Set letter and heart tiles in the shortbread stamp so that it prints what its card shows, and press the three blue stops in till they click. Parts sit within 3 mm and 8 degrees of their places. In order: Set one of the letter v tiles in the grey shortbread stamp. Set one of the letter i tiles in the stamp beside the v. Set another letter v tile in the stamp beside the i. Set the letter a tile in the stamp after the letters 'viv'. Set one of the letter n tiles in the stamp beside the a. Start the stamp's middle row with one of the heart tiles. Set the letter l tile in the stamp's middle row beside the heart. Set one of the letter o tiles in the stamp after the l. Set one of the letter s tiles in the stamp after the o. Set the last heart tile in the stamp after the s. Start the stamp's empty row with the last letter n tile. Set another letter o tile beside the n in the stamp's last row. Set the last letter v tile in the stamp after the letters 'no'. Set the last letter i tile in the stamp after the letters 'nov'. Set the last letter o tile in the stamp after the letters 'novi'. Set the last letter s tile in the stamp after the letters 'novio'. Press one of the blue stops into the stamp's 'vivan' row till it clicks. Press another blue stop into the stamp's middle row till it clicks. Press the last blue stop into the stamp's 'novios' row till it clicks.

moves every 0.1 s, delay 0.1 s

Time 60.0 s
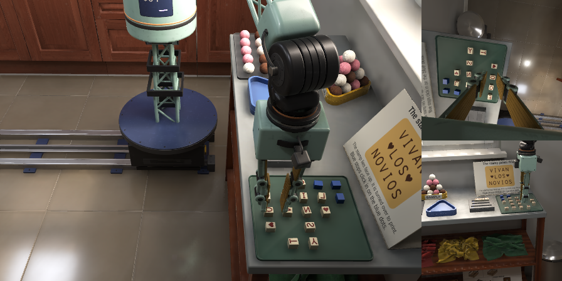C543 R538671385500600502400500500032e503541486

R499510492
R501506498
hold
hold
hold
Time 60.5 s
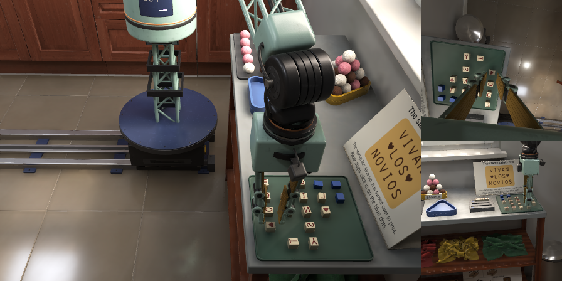C543 R537673383500600500400500500032e503542486

R501505500500501500494
R501511500
R500513500500501500500
R500509500
R500505500
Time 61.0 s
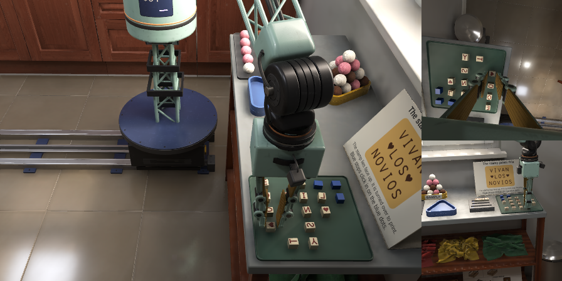C543 R537677383500600500400500501026e503546485

R500504500500500500484
hold
hold
hold
R500498500
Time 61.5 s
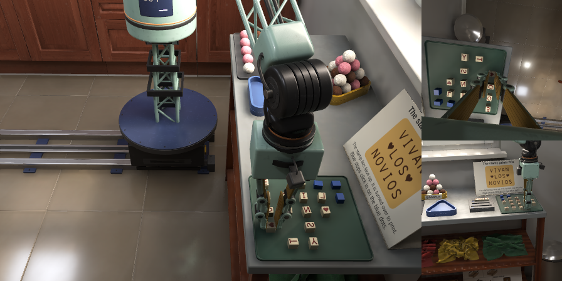C543 R537678383500600500400500501019e503546485

R500490500
R500481501
R502476509
R506477520
R510481534
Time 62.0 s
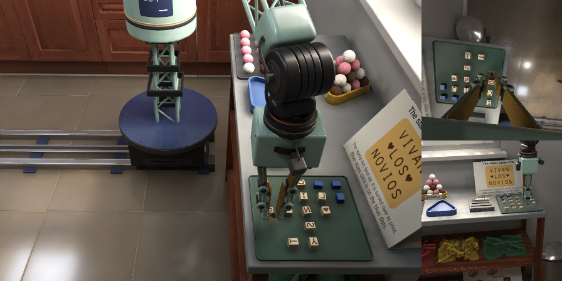C543 R539670387500600499400500501019e504534488

R512486545501499500500
R514493554
R516497559502499501500
R517500561
R517501561503499501500
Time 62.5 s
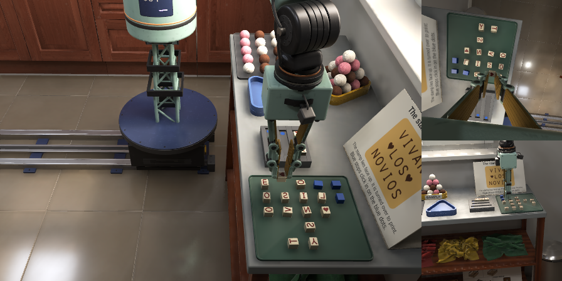C543 R547666415500600497400500500019e511506501

R515502555
R513504547
R509505533
R505506521
R502505509
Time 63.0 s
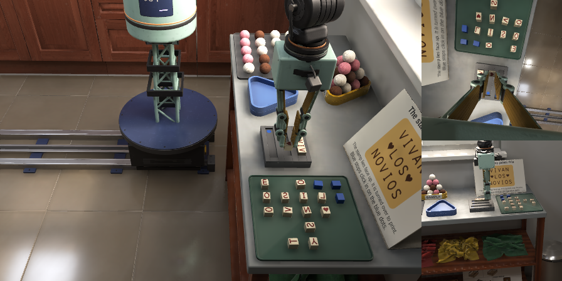C543 R553668438500600499400500499019e517496509

R501504502
hold
hold
R500501500
hold
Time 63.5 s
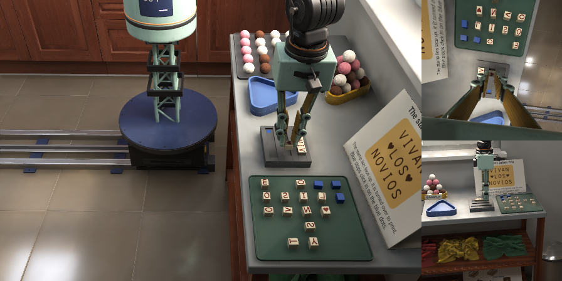C543 R553669438500600500400500499019e517497509

hold
hold
R500504500
R501508500
R501510500
R500509500
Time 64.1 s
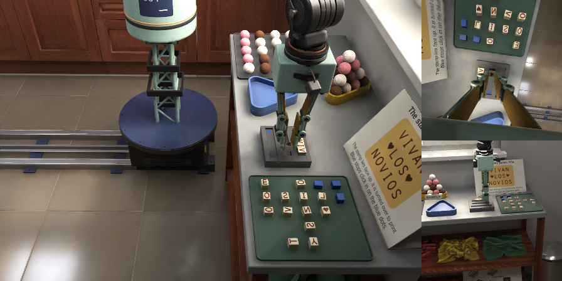C543 R553672438500600500400500499019e518499508

R500506498
R500504497
R500503498
R500503499
hold
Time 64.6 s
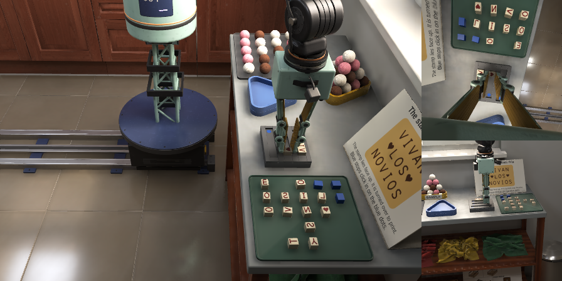C543 R553674437500600500400500499019e518501507

hold
R500501500500499500510
R500501500500499500505
R500501500500500500500
hold
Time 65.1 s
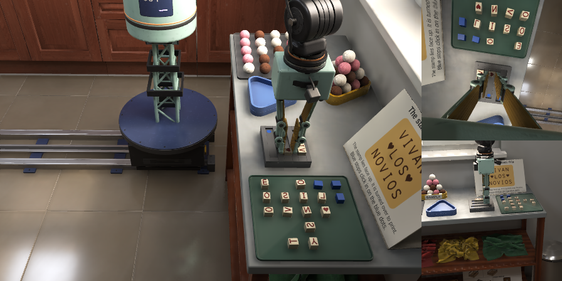C543 R553675437500600500400500498024e518501507

R500499500
R500494500
R500488499500499500500
R502485494500493500500
R505485488500486500508
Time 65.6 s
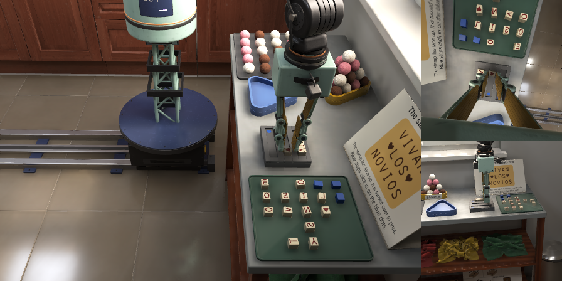C543 R554670436500600500400500494024e518499508

R509489479500476500500
R511493472501467500500
R513498467501463500500
R513500465500461500500
R513501465499460499500
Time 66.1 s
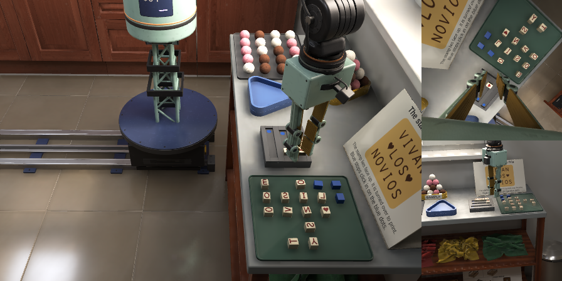C543 R559667421499600502421500439032e519509503

R513503465498460499500
R513506466498462499500
R513508468498464499500
R511511473498470499500
R508513481498479499500
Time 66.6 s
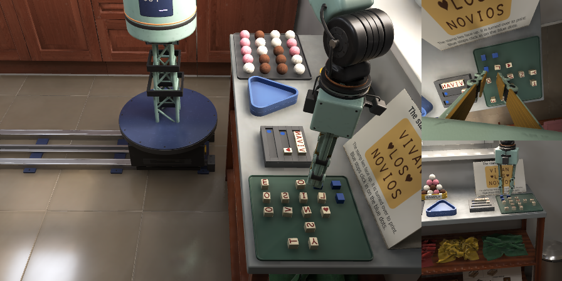C543 R566669404499600502478502403032e521529496

R505512489498487499500
R502510495
R500506498
hold
hold
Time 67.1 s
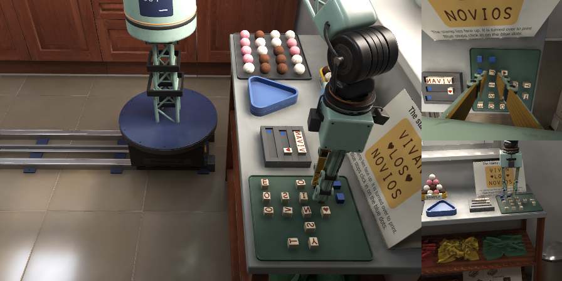C543 R567673401500600500489500401032e521534495

hold
hold
R501505500500501500494
R501510500
R500512500
